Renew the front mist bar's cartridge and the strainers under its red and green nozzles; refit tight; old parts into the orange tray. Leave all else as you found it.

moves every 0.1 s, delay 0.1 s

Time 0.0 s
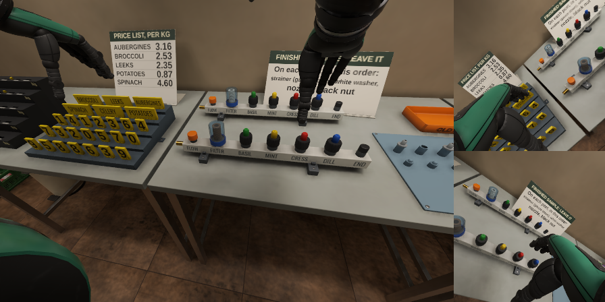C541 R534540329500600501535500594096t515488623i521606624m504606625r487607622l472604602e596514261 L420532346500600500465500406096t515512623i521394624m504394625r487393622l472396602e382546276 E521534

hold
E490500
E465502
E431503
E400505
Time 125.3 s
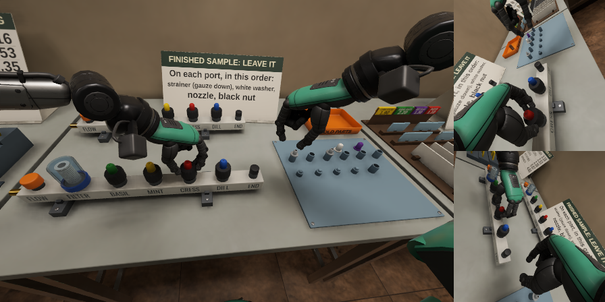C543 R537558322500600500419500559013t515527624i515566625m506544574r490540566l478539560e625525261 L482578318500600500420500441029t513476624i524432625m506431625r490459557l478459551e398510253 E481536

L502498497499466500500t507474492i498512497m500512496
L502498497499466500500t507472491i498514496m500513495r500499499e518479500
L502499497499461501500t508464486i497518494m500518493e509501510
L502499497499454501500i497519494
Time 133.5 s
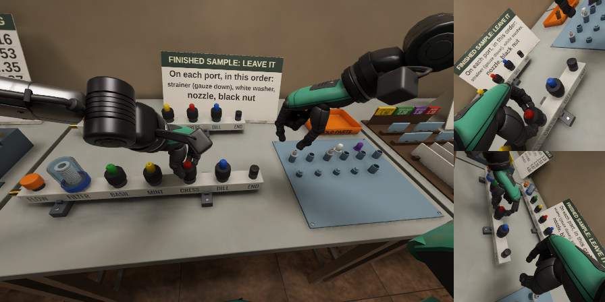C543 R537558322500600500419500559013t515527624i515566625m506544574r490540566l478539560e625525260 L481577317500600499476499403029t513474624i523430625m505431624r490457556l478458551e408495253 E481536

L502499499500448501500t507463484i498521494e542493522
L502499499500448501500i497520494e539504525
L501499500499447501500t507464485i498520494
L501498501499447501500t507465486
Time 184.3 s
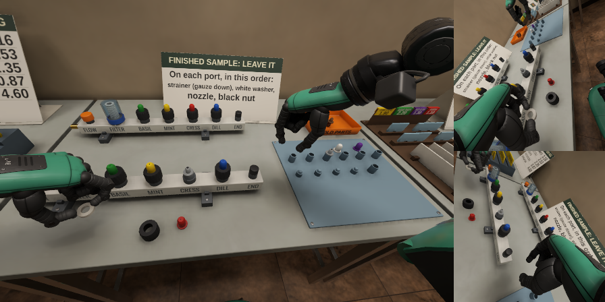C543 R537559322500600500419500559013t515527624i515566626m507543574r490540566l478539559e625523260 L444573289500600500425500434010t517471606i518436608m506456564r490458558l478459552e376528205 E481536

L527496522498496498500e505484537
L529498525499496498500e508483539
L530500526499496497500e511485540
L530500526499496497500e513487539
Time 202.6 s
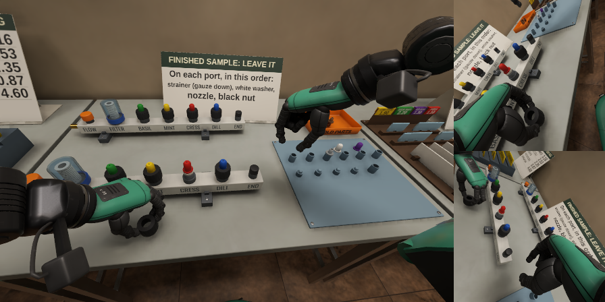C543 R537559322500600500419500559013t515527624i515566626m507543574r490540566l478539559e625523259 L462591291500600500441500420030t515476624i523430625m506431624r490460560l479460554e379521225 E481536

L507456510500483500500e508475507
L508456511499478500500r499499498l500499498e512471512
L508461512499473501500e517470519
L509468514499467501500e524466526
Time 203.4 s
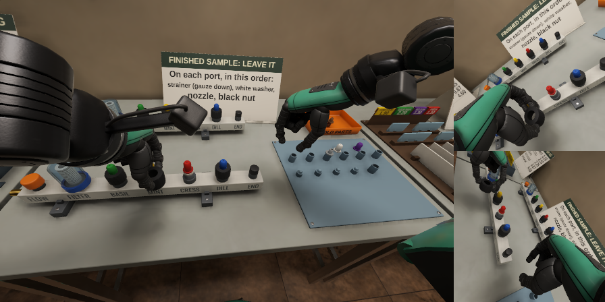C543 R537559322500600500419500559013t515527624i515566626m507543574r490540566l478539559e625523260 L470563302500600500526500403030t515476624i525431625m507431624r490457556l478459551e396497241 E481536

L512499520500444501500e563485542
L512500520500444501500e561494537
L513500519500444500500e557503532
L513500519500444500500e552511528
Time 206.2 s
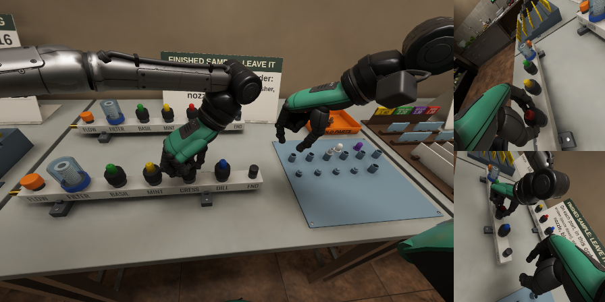C543 R537559322500600500419500559013t515527624i515566626m507543574r490540566l478539559e624523260 L482578317500600500593500537029t515477624i524432625m506433624r490457556l478459551e439515278 E481536

L500503500500504500500t507456480i497523492
L500503500500508500500t506455479i497524491m499517493
L500503500500513499500e495501500
L500503500500521499500t505456480m499517494
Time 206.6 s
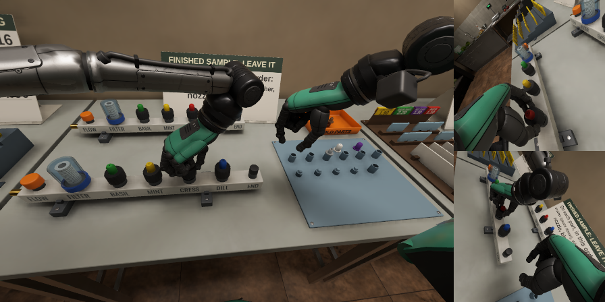C543 R537559322500600500419500559013t515527624i515566626m507543574r490540566l478539559e624523260 L482578317499600500596501528028t516476624i523432625m506433624r490457556l478459551e439515278 E481536

L500503500500530499500t505459482i498523492m500516494
L500503500500541500500t504462484i498521493m500514495e489474489
L500503500499549500500t503465487i498520494m500512496e484469485
L501503500499553500500t503467489i497518495m500511497
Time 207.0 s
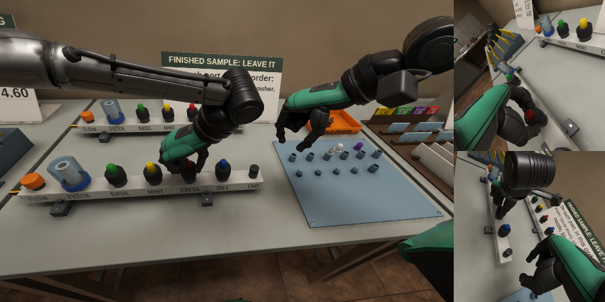C543 R537559322500600500419500559013t515527624i515566626m507543574r490540566l478539559e625523260 L482578317500600501598501479028t516476624i524432625m506434624r490457556l478459551e435510275 E481536

L501504499499554499500t502469489m500510497
L501504499499554499500t502471491i497517495m500510497
L502504498499554499500t502473492m500509498
L502504497500554499500m500509497
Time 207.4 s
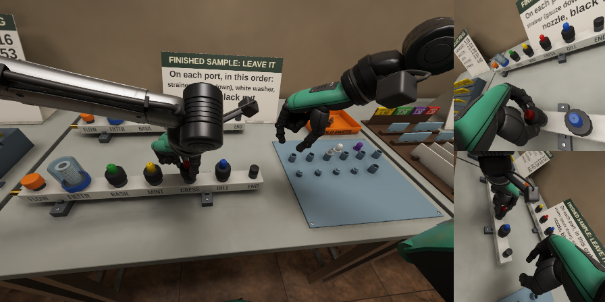C543 R537559322500600500419500559013t515527624i515566626m507543574r490540566l478539559e625523260 L481578318499600500555501417029t516476624i523431625m506433624r490457556l478459551e421505268 E481536

L503504497500555499500t502472491m500510497e456511475
L503504496499555499500t502471490e461513475
L503504496499553499500t504466487i498521493m500514495e467513477
L502503496500549499500t505464485i498523492m500516494
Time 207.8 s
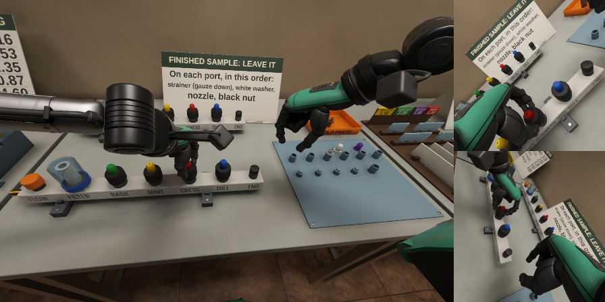C543 R537559322500600500419500559013t515527624i515566626m507543574r490540566l478539559e625523259 L481578318499600500480500402029t514475624i523430625m505431625r490457556l478459551e403508258 E481536

L502503496500544499500t506462484m500517494
L502503496500542499500t507462484i497523492
L502503497500541499500e491532502
L502503497500541500500t508465486i498521493m500516494e497546510
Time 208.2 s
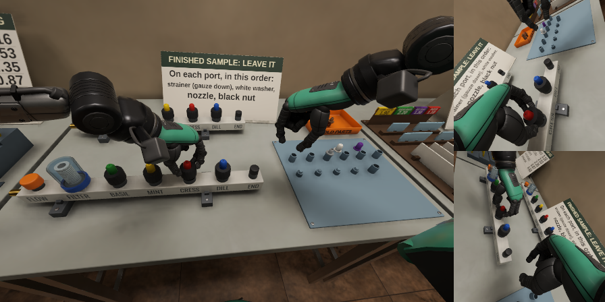C543 R537559322500600500419500559013t515527624i515566626m507543574r490540566l478539559e625523259 L481578318500600501425500434029t512475624i523431625m505432625r490457556l478459551e395515253 E481536

L502504497499545501500t508466487i499520494m501515495e505549516
L502504497499550500500t507468488m501514495e516538521
L502504497499553500500t507469489i497518495m500513496e526524526
L501504496499554500500t507470490m500512497e533514529
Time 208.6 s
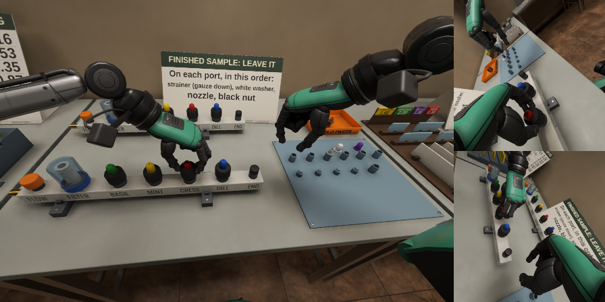C543 R537559322500600500419500559013t515527624i515566626m507543574r490540566l478539559e625524259 L481578318500600501400500496029t513476624i524432625m506432624r490457556l478459551e397533259 E481536

L501504497499554501500t507471490i497516495m500511497e539509530
L501504497499554501500t506472491m500510497e543501528
L500504497500554501500m500509497e545495526
L499504497500554501500t505469489m500509497e546494522
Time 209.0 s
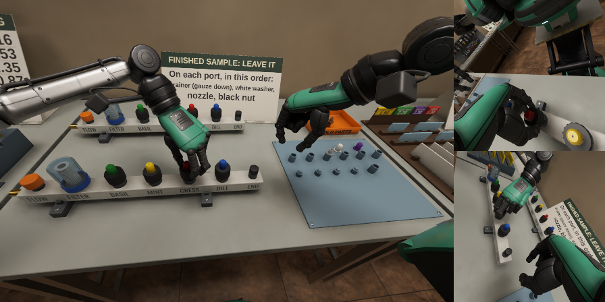C543 R537559322500600500419500559013t515527624i515566626m507543574r490540566l478539559e624523259 L482578317500600501427500568029t515477624i523432625m506433624r490457556l478459551e412536271 E481536

L499504498500554501500t505465487i499518494m500511496e544489517
L499504498500553501500t506462485i498519494m500512496e542478513
L499503499499537501500t506461484i498520494e528481506
L499503499499516501500t505461485
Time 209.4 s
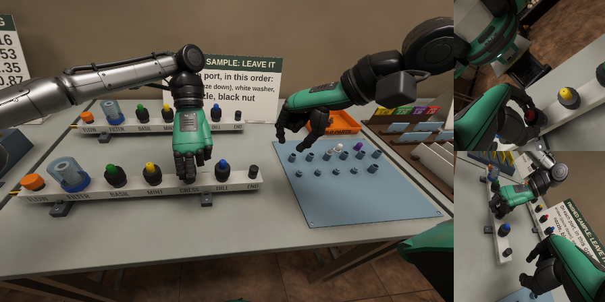C543 R537559322500600500419500559013t515527624i515566626m507543574r490540566l478539559e624523260 L482578317501600501494499600029t516477624i523433625m506434624r490457556l478459551e430530278 E481536

L498504499500504501500t504462485e503495500
Lt504463486
Lt504465487i498518494m500510497
Lt504468489i498516495m500509498
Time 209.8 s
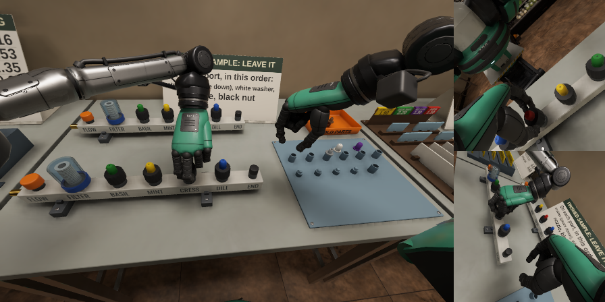C543 R537559322500600500419500559013t515527624i515566626m507543574r490540566l478539559e624523260 L482578317500600500501500600029t515477624i524433625m506434624r490457556l478459551e433526279 E481536

Lt503473492i498513496m500507498
L498503499500499500500t501488498i499506499m500503499
L499503499500498500500t500501500i500499500m500500499
L499504500500493500500m500499500
L499503500500488500500t501501500i500498500m500498500
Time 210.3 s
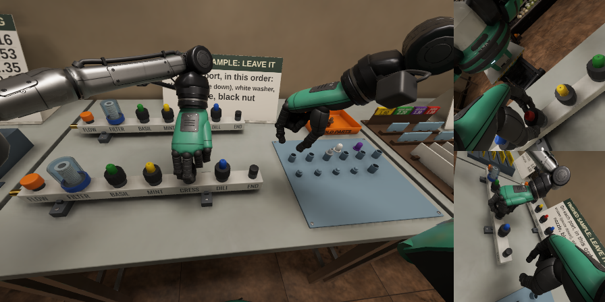C543 R537559322500600500419500559013t515527624i515566626m507543574r490540566l478539559e624523260 L482578317500600500499500600031t514479625i524432625m506434624r490457556l478459551e433526279 E481536

L499501500500480500500t501501500i500498500m500498500
L499500500500472500500t501503499i500495500m500496500e479500494
L499500500500462499500t501505499i500493500m500491500r500500503l500501504
L500499499500453499500t500503500i500495500m500492501r500501504l500501503e460500485
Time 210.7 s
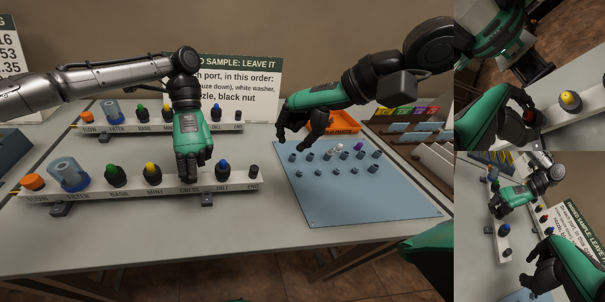C543 R537559322500600500419500559013t515527624i515566626m507543574r490540566l478539559e624523259 L482579317499600500471500596037t515481624i524429625m506430624r490457556l478459551e427527277 E481536

L500499499500448499500t500501500m500496501r500502507l501502506e455497479
L500499500500447499500t500499500i500499500r500501504
L499499500500447499500r500500503l500500503e459490472
L500499499500447499500t500499500r500500502l500500502
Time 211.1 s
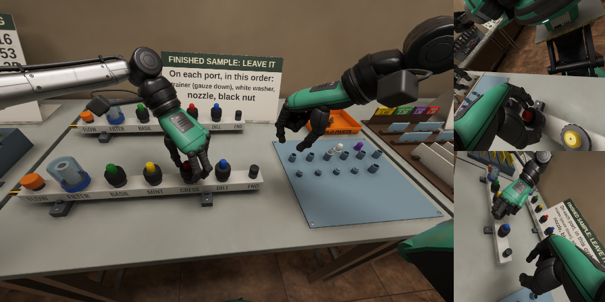C543 R537559322500600500419500559013t515527624i515566626m507543574r490540566l478539559e625523259 L482579317499600500414499551045t515484624i524424625m506423625r490459562l479461557e410526269 E481536

L500498499500447499500r500500502e471477470
L500499499500448499500e481465473
L500498499501453499500r500501501
L501498499501460499500r500501501l500500501
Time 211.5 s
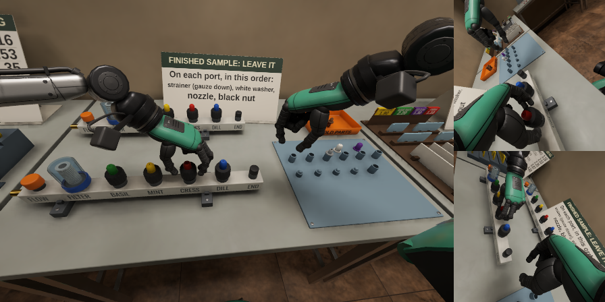C543 R537559322500600500419500559013t515527624i515566626m507543574r490540566l478539559e625523260 L482580317499600499403499476045t515483624i524424625m506424625r490459564l478461559e398516257 E481536

L501499500500464499500e520449488
L501499500500467500500e537439489
L501499499499469500500r500500501
L500499499499470500500e538461493
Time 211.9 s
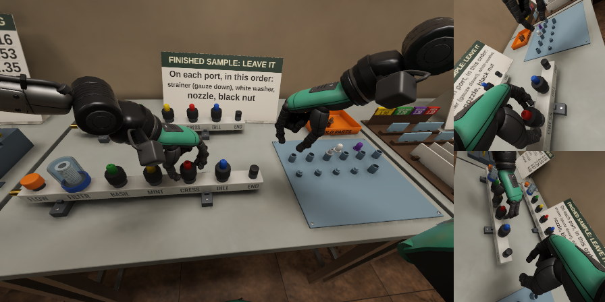C543 R537559322500600500419500559013t515527624i515566626m507543574r490540566l478539559e625523259 L482579317500600500430500428045t515483624i524424625m506424625r490460565l478461560e406494251 E481536

L500500499499468500500e519486500
L499501500499462500500e504506510
L499501501500455500500e509508516
L500499502500451500500
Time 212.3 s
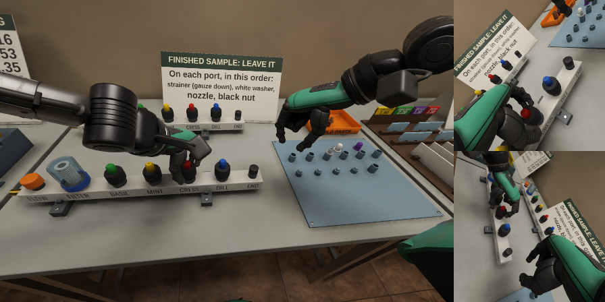C543 R537559322500600500419500559013t515527624i515566626m507543574r490540566l478539559e624523260 L482579317500600499473499404045t515483624i524424625m506423625r490460566l478461560e415486251 E481536

L501500500500448501500e525510525
L502500500499447501500e519526533
L500501500499447500500
L499501500499447500500
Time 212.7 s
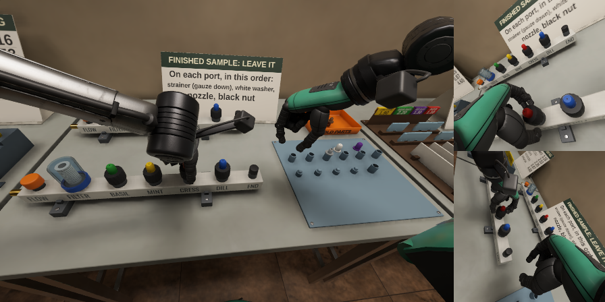C543 R537559322500600500419500559013t515527624i515566626m507543574r490540566l478539559e624523260 L482579317500600501546501411045t515483624i524424625m506423625r490460566l478461560e423491261 E481536

L500500500499447501500
L502500500499447501500e523533525
L502501499499447500500e510551528
Re500501500 L500502499499447499500e504558524
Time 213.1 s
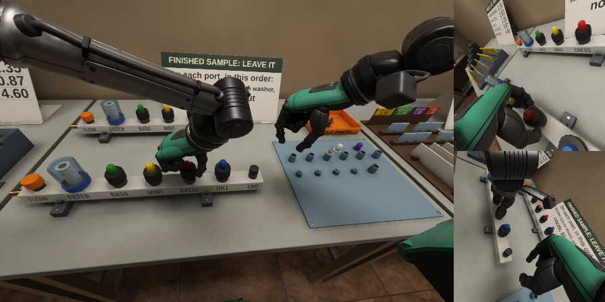C543 R537559322500600500419500559013t515527624i515566626m507543574r490540566l478539559e624523260 L482579317500600501595501469045t515483624i524424625m506423625r490460566l478461560e436500271 E481536

L499502500499450500500
L499501500499468500500
L501500499500487500500
hold
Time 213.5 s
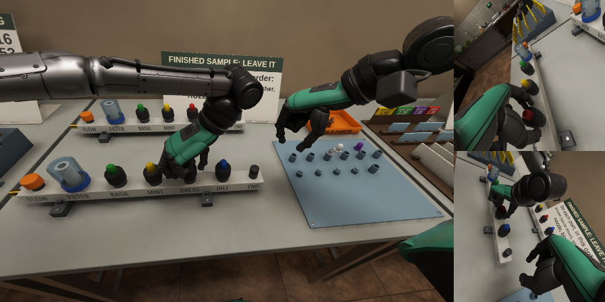C543 R537559322500600500419500559013t515527624i515566626m507543574r490540566l478539559e625523259 L482579317500600500594500534045t515483624i524424625m506423625r490460566l478461560e439516278 E481536

L500500499
hold
hold
L500500500500502500500t500498500i500502500m500503500
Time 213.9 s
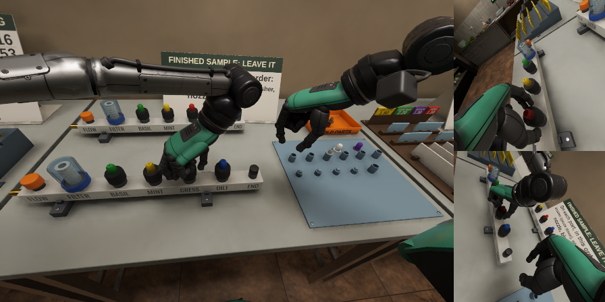C543 R537559322500600500419500559013t515527624i515566626m507543574r490540566l478539559e625523260 L482579317500600501593500537045t515483624i524424625m506423625r490460566l478461560e439517278 E481536

L500500500500504500500t500492500i500508500m500508500
L500499500500508500500t500498500i500502500m500502500
L500499499500513500500t501488498i499505499m500505498r500500499l501500499
L500500499500521500500t502473493i499512497m500512496r500500497l501500497
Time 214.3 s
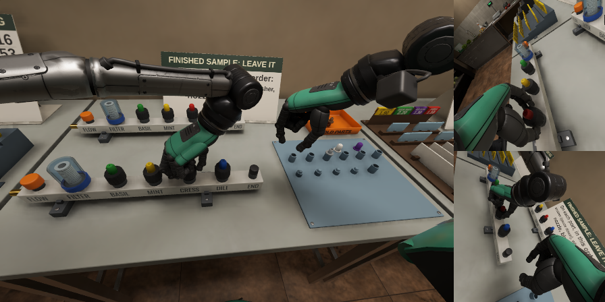C543 R537559322500600500419500559013t515527624i515566626m507543574r490540566l478539559e624523260 L482579317500600500595500531035t515479624i524429625m506429625r490460566l478461560e439516278 E481536

L500500500500530500500t504459483i498521494m499520492
L499499500500540500500t504458482i498521494m499519493r500500497e486475489
L499500499500548499500t504461483r500500497l501500497e481470485
L499500499499552500500t503468488i498517495m500515495
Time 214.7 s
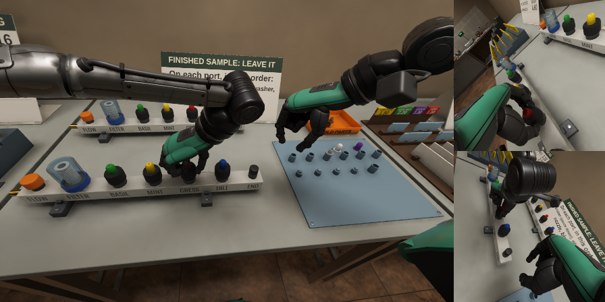C543 R537559322500600500419500559013t515527624i515566626m507543574r490540566l478539559e624523259 L482579317500600501599500488029t516475624i524430625m505431624r490460563l479461557e434511276 E481536

L499500499499553500500t503464485i498519494m500517493r500500497
L500500499500553499500t503461482i497522493m500519492r500500497l500500498
L501500498500553499500t504459481i497523493m500520492l500500498
L501500498500553499500r500499497l500500498e457505477
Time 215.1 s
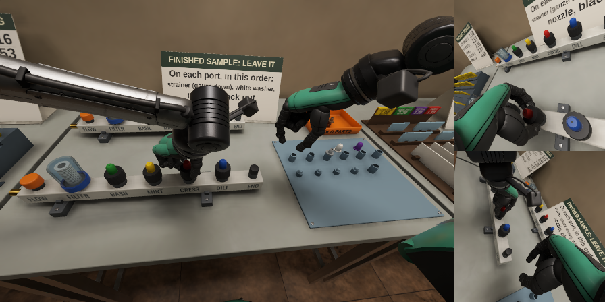C543 R537559322500600500419500559013t515527624i515566626m507543574r490540566l478539559e625523259 L482579317500600500562500421029t516474624i524430625m506431624r490460560l479461554e420505268 E481536

L502501498500553499500l500499498
L502501497500553499500t504462483i497522493e462512475
L502500497500552499500t504464484i497521493m500519492r499499499
L503500497500547498500t505467487i497520494m500518493l500499499
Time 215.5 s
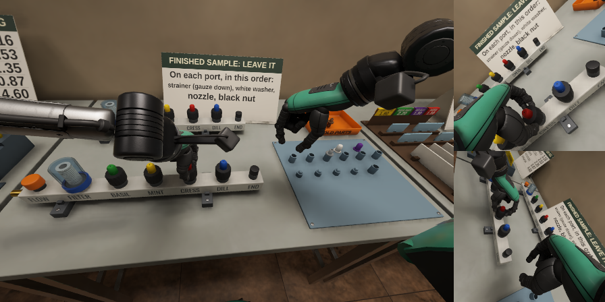C543 R537559322500600500419500559013t515527624i515566626m507543574r490540566l478539559e625523259 L481579318499600500488500401029t514474624i525430625m506430625r491459557l479460552e403509258 E481536

L502500497500543498500t505469488i497519494r499499499
L502500498500541499500t507470489i497517495m499517494r500498499
L503500498499539499500t507471489l500499500
L503500498499539499500i497516495m499516494e497543509
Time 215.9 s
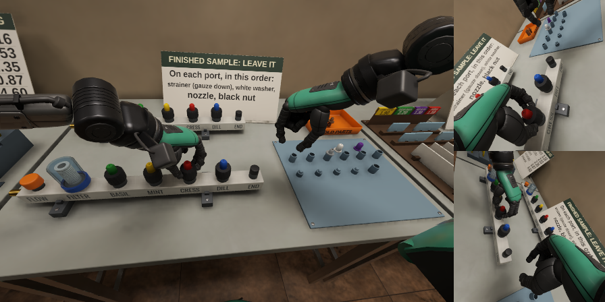C543 R537559322500600500419500559013t515527624i515566626m507543574r490540566l478539559e625523259 L481579317499600501424500435029t513474624i524430625m506430625r490457556l478459551e394518253 E481536

L503500498499543500500e504550515
L502500498499548500500t507469488
L502501497499552500500t507466487i498518495m501516494
L502501497499553500500t506464485i498519494m501517493
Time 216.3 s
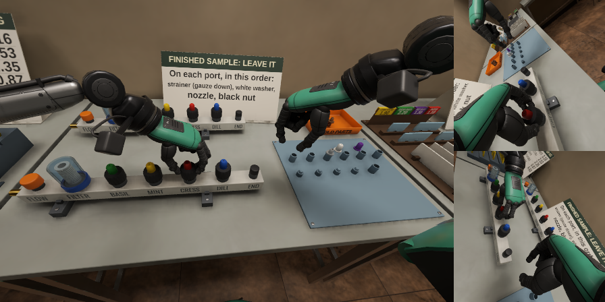C543 R537559322500600500419500559013t515527624i515566626m507543574r490540566l478539559e625523259 L481579318499600501401499485029t515475624i523430625m505431625r490457556l478458551e397532258 E481536

L502501497498553500500t506462484i498520494m500518493e539507530
L502501496498554500500
L501501496499554501500m500517493e545494526
L501501497499553501500t505463485i498518494m501516493e546492522
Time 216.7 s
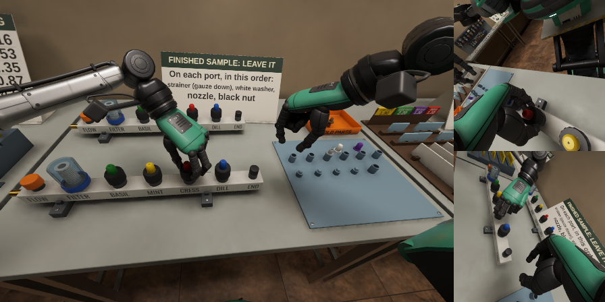C543 R537559322500600500419500559013t515527624i515566626m507543574r490540566l478539559e625523259 L481580318500600502420499560029t516475624i523431625m505432624r490457556l478458551e411537270 E481536

L501501497499553501500t504465486i498517495m501515494e545488518
L500501497499553501500t504466487i498516495m500514494e542481513
L499500497499538501500t503467488m499513495e529479507
L499500498499517501500t503468488i498515495
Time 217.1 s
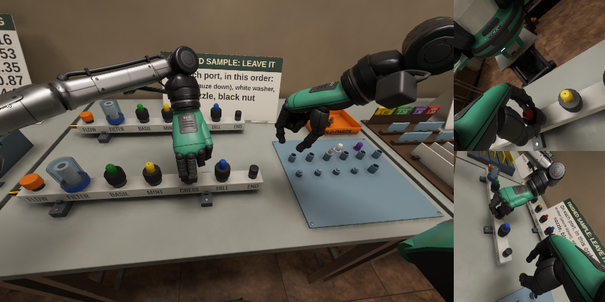C543 R537559322500600500419500559013t515527624i515566626m507543574r490540566l478539559e624523259 L482580317501600502486499599029t516476624i524431625m506432624r490457556l478458551e429530278 E481536

L499500498499505501500t503468489i498515496m500512496
Le503496500
Lt503467488m501512495
L499500498499499501500t503468488
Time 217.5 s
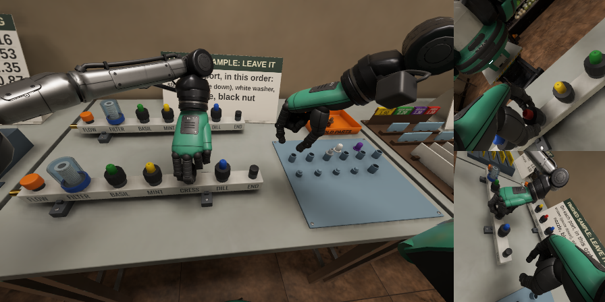C543 R537559322500600500419500559013t515527624i515566626m507543574r490540566l478539559e624523259 L482580317501600501502499600029t517476624i523431625m506432625r490457556l478458551e433527279 E481536

Lt502471490i498513496m500511496
L499500498499498500500t501486497i499506499m500505499
L499500498499497500500t500501500i500499500m499500500
L499500498499493500500m500499500
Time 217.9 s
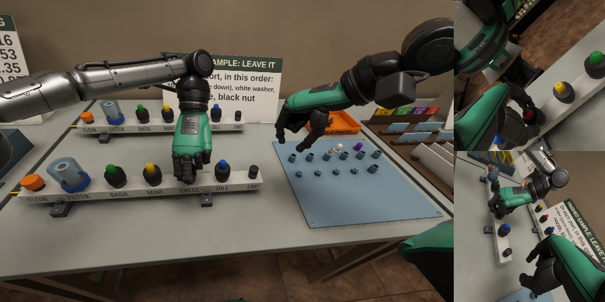C543 R537559322500600500419500559013t515527624i515566626m507543574r490540566l478539559e624523259 L482580317500600501501499600030t516476624i523431625m506432625r490457556l478458551e433526279 E481536

L499501499499488501500t501501500i500498500m500498500
L499500499500480500500t501500500i500497500m500497500
L500500499500472500500t501502500i500496500m500496500
L500500499500463500500t500506499i500494500m500494500r500502503l501502502e471500491
